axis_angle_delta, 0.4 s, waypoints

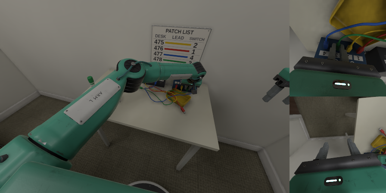R 520 -436 236, 0 0 -100, 0 100 0, 60. L 769 -172 57, 45 -6 -89, 11 99 -1, 13. Camera 137 12 531, 71 14 -69, 19 -98 0

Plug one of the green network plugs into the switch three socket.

right position: -0.1 0.0 0.1
left position: -1.1 1.4 3.9; rotation: -0.11 0.10 0.99 3.8; gripper: 3.2
